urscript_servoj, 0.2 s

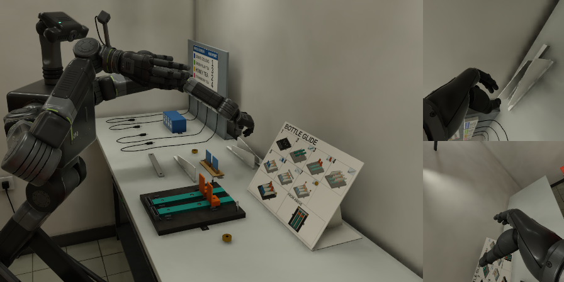R joints 96 58 -44 126 -134 91 -36, 471 -245 547, 83 54 -11, 54 -84 -8, 96, tips 15 -12 123, 21 106 124, 4 106 125, -13 107 122, -28 104 102. L joints 103 36 -124 68 54 -78 58, 609 445 129, -23 57 -79, -89 -46 -7, 20, tips 15 -30 124, 23 -64 125, 6 -64 125, -10 -40 66, -21 -39 60. Torso joints 314. Base. Camera 688 -1245 721, -12 93 -35, 99 13 2
servoj([1.6824, 1.0170, -0.7678, 2.2058, -2.3362, 1.5970, -0.6343]) # right
rq_move(0) # right
set_thumb([0.015, -0.012, 0.123]) # right
set_index([0.021, 0.106, 0.124]) # right
set_middle([0.004, 0.106, 0.125]) # right
set_ring([-0.013, 0.107, 0.122]) # right
set_little([-0.028, 0.104, 0.102]) # right
servoj([1.7921, 0.6309, -2.1556, 1.1857, 0.9373, -1.3610, 1.0154]) # left
rq_move(202) # left
set_thumb([0.015, -0.030, 0.124]) # left
set_index([0.023, -0.064, 0.125]) # left
set_middle([0.006, -0.064, 0.125]) # left
set_ring([-0.010, -0.040, 0.066]) # left
set_little([-0.021, -0.039, 0.060]) # left
set_torso([0.314])
set_base([0.000, 0.000, 0.0000])

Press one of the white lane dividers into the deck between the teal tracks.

servoj([1.6785, 1.0197, -0.7679, 2.2088, -2.3373, 1.5943, -0.6322]) # right
servoj([1.6910, 0.5856, -2.1536, 1.0862, 0.8711, -1.3501, 1.0013]) # left
rq_move(201) # left
set_thumb([0.015, -0.029, 0.124]) # left
set_torso([0.315])
set_base([0.000, 0.000, -0.0002])
